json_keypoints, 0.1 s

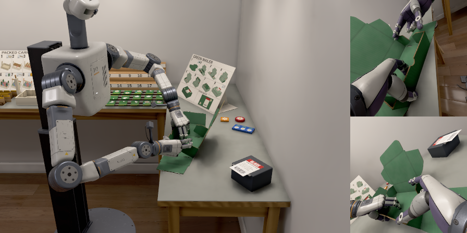R 463 22 884, 3 97 -25, 100 -4 -5, 96, tips 16 -12 123, 24 106 124, 8 107 125, -10 40 66, -22 39 59. L 437 169 815, 2 -1 -100, -67 74 -3, 61, tips 15 -8 125, 23 -88 125, 6 -80 124, -10 -41 64, -21 -40 58. Base. Camera 736 -1294 1594, -19 89 -40, 98 21 0
{"right": {"points": [459.1, -94.1, 913.6, 404.7, 24.5, 886.6, 520.5, 19.4, 880.5], "thumb": [15.6, -12.4, 122.9], "index": [23.5, 106.2, 124.1], "middle": [8.3, 107.4, 125.0], "ring": [-9.9, 40.3, 66.2], "little": [-21.6, 39.4, 59.0]}, "left": {"points": [434.3, 170.6, 935.4, 409.9, 199.2, 814.4, 464.4, 139.0, 816.5], "thumb": [15.3, -8.1, 124.7], "index": [23.4, -88.1, 124.8], "middle": [5.9, -80.4, 124.2], "ring": [-9.6, -40.8, 64.3], "little": [-20.9, -39.7, 57.9]}, "base": [0.0, 0.0, 0.000]}

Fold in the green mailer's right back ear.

{"right": {"points": [449.2, -85.0, 907.8, 394.7, 33.9, 882.1, 510.2, 28.3, 872.9], "index": [23.5, 106.1, 124.2], "middle": [6.4, 106.8, 125.2], "ring": [-10.3, 40.4, 66.6], "little": [-21.3, 39.4, 59.1]}, "left": {"points": [435.1, 171.7, 924.7, 408.4, 202.1, 804.9, 462.1, 142.7, 804.6], "thumb": [15.0, -8.9, 124.8], "index": [23.5, -85.2, 125.2], "middle": [6.0, -82.5, 125.4], "little": [-21.4, -39.7, 57.1]}, "base": [-0.1, 0.0, 0.000]}
